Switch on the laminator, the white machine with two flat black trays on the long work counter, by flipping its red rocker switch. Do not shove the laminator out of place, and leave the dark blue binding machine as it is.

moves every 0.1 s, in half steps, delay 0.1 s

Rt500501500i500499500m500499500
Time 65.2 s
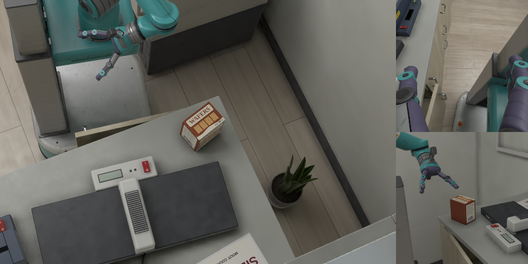C570 R476914443417546470460486590106t500437622i510562623m490562623e478866503

R503502497504498498500t500509500i500491500m500491500
R509504490508492494500t500512500i500488500m500488500
R516508482516486491500t500511499i500489499m500489499
R522512475521480489500t500508499i500490499m500490499
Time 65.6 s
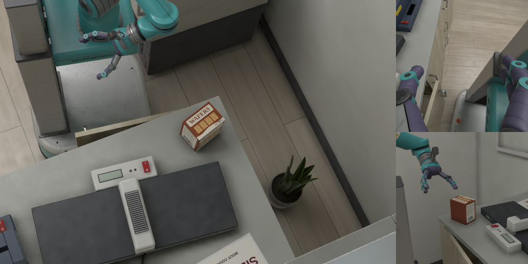C570 R477914441419550469456483588092t500446623i510552624m490552624e478866503

R524514470524476485500t500507500i500489500m500489500
R526514469523474483500t500506500i500488500m500488500
R526514469522472484500t500506500i500488500m500488500
R528516468520472485500t500507500i500488500m500488500
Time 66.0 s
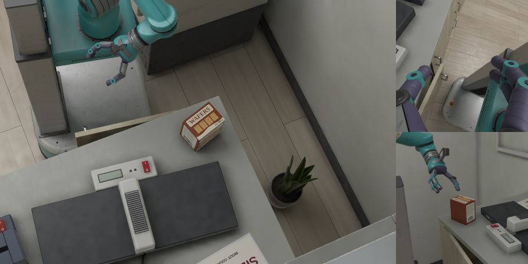C570 R483918435431564465439474575071t500454622i510540623m490540623e479866502

R529518470520470485500t500508500i500488500m500488500
R529518470520470485500t500508500i500488500m500488500
R528520468517470484500t500509500i500488500m500488500
R529522466514468483500t500509500i500488500m500488500
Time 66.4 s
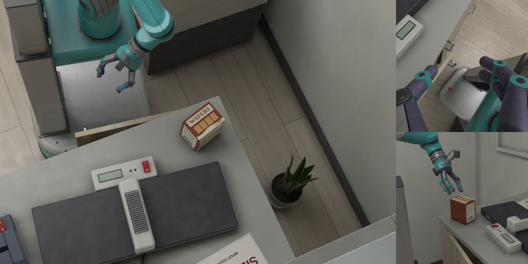C570 R489922428447576463421472555048t500463622i510526623m490526623e480866500

R530522468513468484500t500511500i500489500m500489500
R530524468512466486500t500512500i500495500m500495500
R530526468509466485500t500512500i500496500m500496500
R531528467508466483500t500510500i500499500m500499500
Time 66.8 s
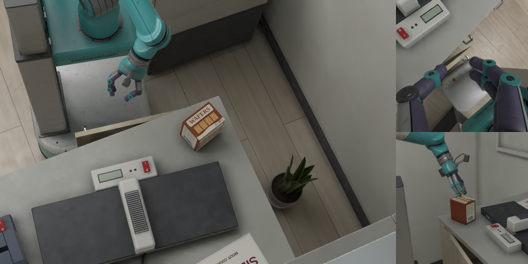C570 R496928421465585460408477531025t500476622i510515623m490516623e481866498

R531532465506466484500t500506498i500493498m500493498
R533534464504466485500t500504500i500499500m500499500
R532538462502464484500t500506498i500496499m500496499
R532542462500464485500t500513496i500492497m500492497
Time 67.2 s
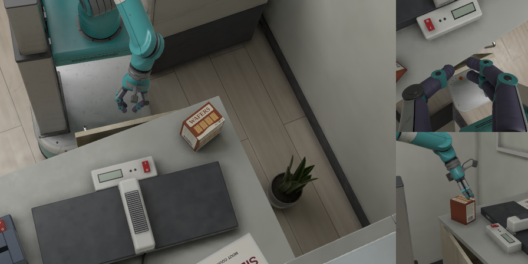C570 R503934414483589458401486509014t500484622i510512622m490512622e482867494

R534550462498464486500t500502500i500499500m500499500
R535558459496464485500t500497502i500504501m500504501
R529558461493468488500
R523556466490474491500i500504501m500504501
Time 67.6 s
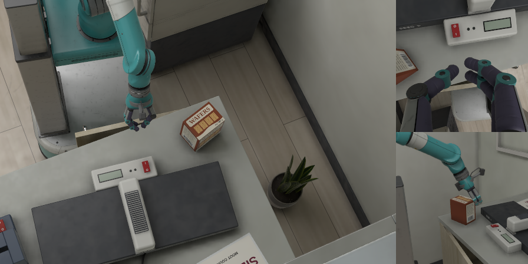C570 R511946404507589455402498480009t500488621i510511622m490511622e484869486

R517550473491480493500
R509542481492486497500
R504526489495492498500
R503512497
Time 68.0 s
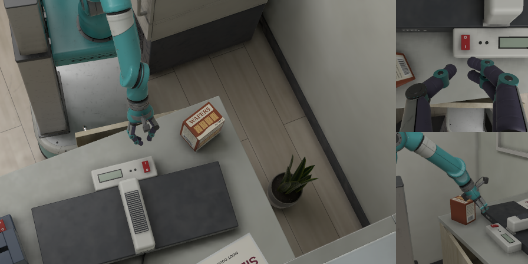C570 R514956398516586451406499467013t500486622i510513623m490513623e486871479

hold
hold
R502500499500498500500
R506510489
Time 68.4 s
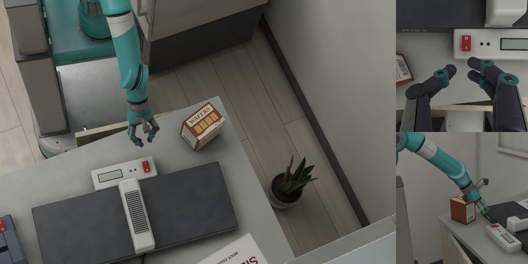C570 R515956398517585451406500466013t500486622i510513623m490513623e486872478

R512522477
R517540464
R519552459500498500500
R517552464
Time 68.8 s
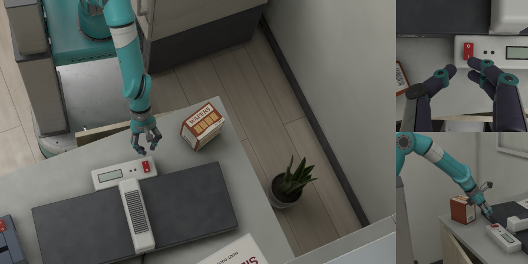C570 R518963392518585451406500466013t500486622i510513623m490513623e489875472

R512546473
R507536486
R504528494
R501522497
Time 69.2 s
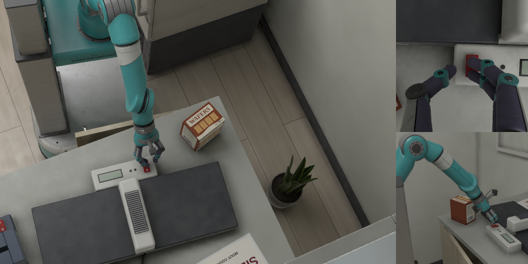C570 R520972387518585451406500465013t500486622i510513623m490513623e492881463

R500516500
R498516501
R501518502
R503516501502500499500m500502502
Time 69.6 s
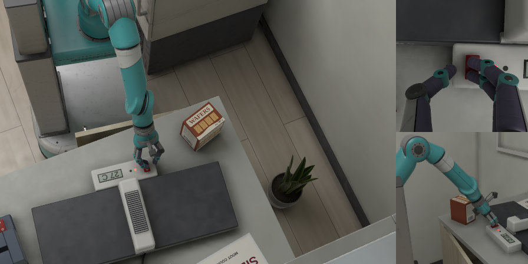C570 R520974387518585450406499465012t500486622i510513623m490512621e493882461

R503514501m500503503
R502498504
R502478506m500504504
R499450509m500504503
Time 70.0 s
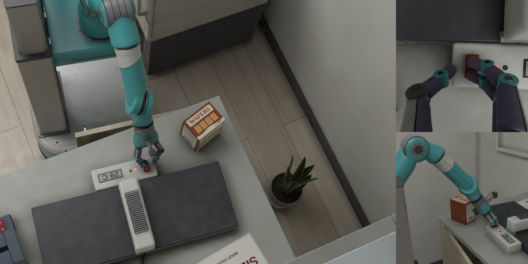C570 R520974387518585451406500465013t500486622i510513623m490513623e492882461

R494426518t500496500i500504500m500505500
R490422526t500487500i500512500m500511499
R488426529t500480500i500520500m500519499
R488438529t500475500i500526500m500524499
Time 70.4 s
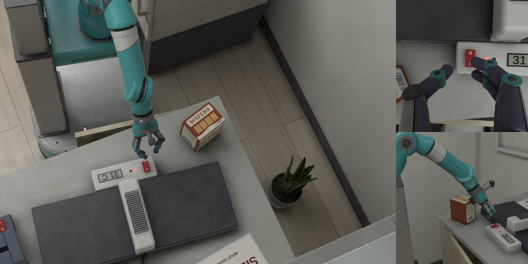C570 R518959391518585451406500465027t500479623i510520623m490521624e489876470

R490450528t500473499i500528500m500527499
R492464523t500472499i500526500m500528499
R494474516t500477499i500523499m500523499
R495488509i500515499
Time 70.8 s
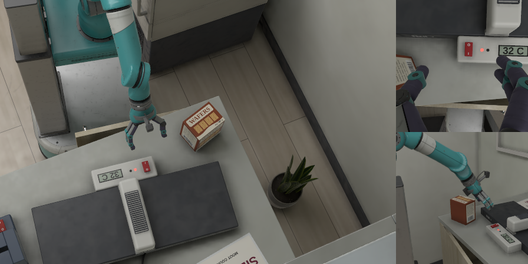C570 R516949397518585451406500465091t500446623i510551624m490552624e486871479

R499496503t500494500
Rt500498500m500502500
hold
hold
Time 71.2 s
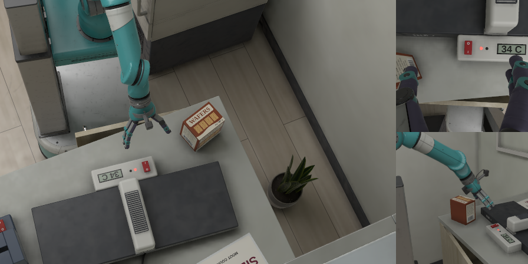C570 R516948398518585451406500465106t500436622i510563623m490563623e485870481

hold
hold
hold
hold
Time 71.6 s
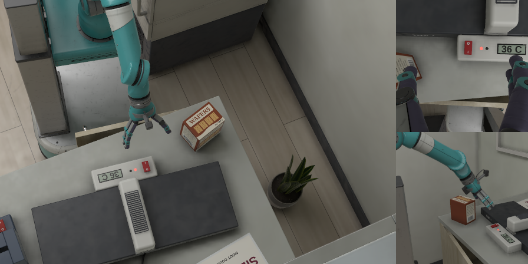C570 R516948398518585451406500465106t500436622i510563623m490563623e485870481

hold
hold
hold
hold
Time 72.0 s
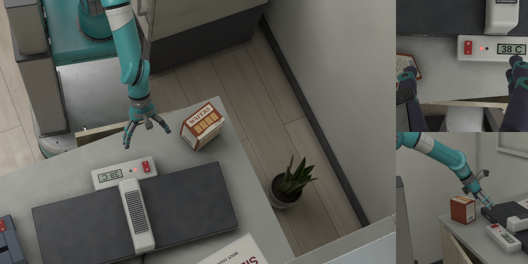C570 R516948398518585451406500465106t500436622i510563623m490563623e485870481

hold
hold
hold
hold
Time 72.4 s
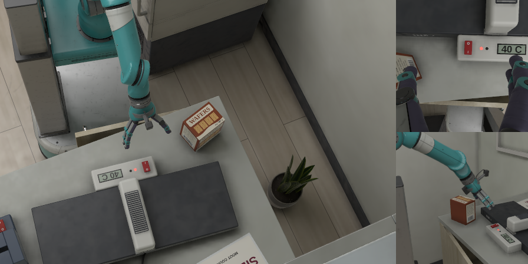C570 R516948398518585451406500465106t500436622i510563623m490563623e485870481

done
